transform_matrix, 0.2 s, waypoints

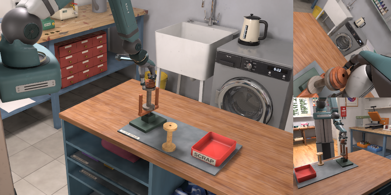R 601 171 223, 7 -13 -99, 88 47 0, 45, tips 15 7 124, 15 90 125, 6 43 74. Camera -129 -1059 867, 45 77 -45, 87 -49 3
matrix: -0.462 0.884 0.068 0.601 0.875 0.467 -0.129 0.171 -0.146 0.001 -0.989 0.223; gripper: 0.045; thumb: 0.015 0.007 0.124; index: 0.015 0.090 0.125; middle: 0.006 0.043 0.074

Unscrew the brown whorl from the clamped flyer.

matrix: -0.530 0.840 0.115 0.609 0.822 0.542 -0.173 0.181 -0.208 0.003 -0.978 0.225; gripper: 0.044; index: 0.016 0.087 0.125
